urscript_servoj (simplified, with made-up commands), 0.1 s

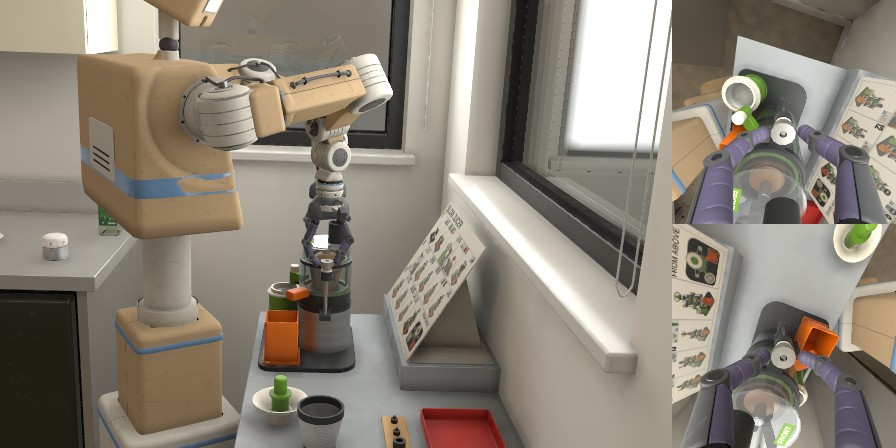R joints 103 -3 -120 94 -59 10 17, 349 -62 1015, 0 0 -100, -98 18 0, 32, tips 0 -24 146, 0 24 146. L joints 95 1 -114 66 -69 14 -34, 445 110 1014, 0 0 -100, 98 -19 0, 32, tips 0 24 146, 0 -25 146. Torso joints 654. Base. Camera -460 -1454 1525, 49 83 -26, 86 -50 4
right: servoj([1.7929, -0.0583, -2.0867, 1.6419, -1.0293, 0.1789, 0.3045])
right: rq_move(191)
right: set_thumb([0.000, -0.024, 0.146])
right: set_index([0.000, 0.024, 0.146])
left: servoj([1.6583, 0.0117, -1.9940, 1.1572, -1.2091, 0.2453, -0.5858])
left: rq_move(190)
left: set_thumb([0.000, 0.024, 0.146])
left: set_index([0.000, -0.025, 0.146])
set_torso([0.654])
set_base([0.000, 0.000, 0.0000])

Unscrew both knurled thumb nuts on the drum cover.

right: servoj([1.7667, -0.0309, -2.0063, 1.6419, -1.1178, 0.1589, 0.8110])
right: rq_move(188)
right: set_thumb([0.000, -0.026, 0.146])
left: servoj([1.7320, 0.0020, -2.0894, 1.2225, -1.1259, 0.3147, -1.0300])
left: rq_move(186)
left: set_thumb([0.000, 0.025, 0.146])
left: set_index([0.000, -0.026, 0.146])
set_torso([0.645])
